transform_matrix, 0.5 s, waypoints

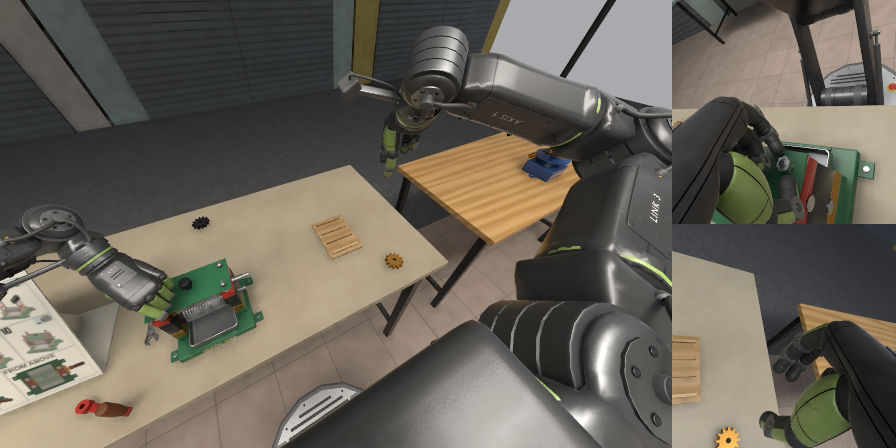R 414 -335 1156, 1 1 -100, 82 -57 0, 38, tips 15 21 124, 23 74 125, 6 73 125, -10 40 66, -21 39 59. L 431 206 955, -1 1 -100, 79 61 0, 11, tips 17 -29 106, 17 -66 108, 7 -43 74, -10 -40 66, -21 -39 60. Base. Head -28 47. Camera 94 -38 1422, 60 -32 -73, -47 -88 0
right matrix: 0.572 0.820 0.010 0.414 0.820 -0.572 0.006 -0.335 0.011 0.005 -1.000 1.156; gripper: 0.038; thumb: 0.015 0.021 0.124; index: 0.023 0.074 0.125; middle: 0.006 0.073 0.125; ring: -0.010 0.040 0.066; little: -0.021 0.039 0.059
left matrix: -0.615 0.789 -0.006 0.431 0.789 0.615 0.006 0.206 0.008 -0.001 -1.000 0.955; gripper: 0.011; thumb: 0.017 -0.029 0.106; index: 0.017 -0.066 0.108; middle: 0.007 -0.043 0.074; ring: -0.010 -0.040 0.066; little: -0.021 -0.039 0.060
base: 0.000 0.000 0.000
head: -0.488 0.820

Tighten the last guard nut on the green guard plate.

right matrix: 0.572 0.820 0.010 0.415 0.820 -0.572 0.006 -0.335 0.011 0.005 -1.000 1.156; middle: 0.006 0.074 0.125; little: -0.021 0.040 0.059
left matrix: -0.986 0.168 0.000 0.431 0.168 0.986 0.000 0.208 0.000 0.000 -1.000 0.954; gripper: 0.001; thumb: 0.018 -0.034 0.106; index: 0.019 -0.056 0.108; middle: 0.007 -0.044 0.073; ring: -0.010 -0.039 0.064
